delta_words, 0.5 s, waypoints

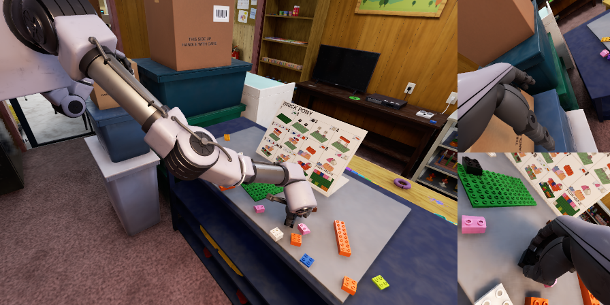R 251 608 541, 0 100 0, 48 0 88, 25, tips 15 25 124, 22 65 125, 5 65 125, -11 41 60, -27 37 55. L -510 290 1123, 0 100 0, -52 0 -85, 96, tips 15 12 123, 26 -105 124, 5 -106 125, -16 -106 122, -40 -102 103. Base. Camera 642, 3 53 84, 100 -5 0

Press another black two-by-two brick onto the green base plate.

R left 10 up 24 away 46 cw 6 close 15t504534486i498481493m500483492r500501496l500501497 L right 0
